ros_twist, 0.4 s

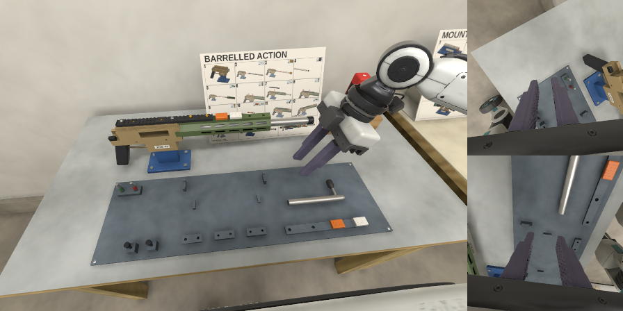R 417 -207 957, 1 34 -94, -100 0 -1, 38. L 352 400 1064, 31 0 -95, 89 -34 30, 22. Base. Head -6 51. Camera 146 -8 1345, 63 -6 -78, -10 -99 0

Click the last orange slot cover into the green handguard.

right_twist: {linear: {x: -0.175, y: -0.158, z: -0.094}, angular: {x: 0.00, y: 0.00, z: 0.00}}
right_gripper: {position: 0.038}
left_twist: {linear: {x: 0.000, y: 0.000, z: 0.000}, angular: {x: 0.00, y: 0.00, z: 0.00}}
left_gripper: {position: 0.022}
cmd_vel: {linear: {x: 0.000, y: 0.000}, angular: {z: 0.000}}
head: {pan: 0.00, tilt: 0.00}
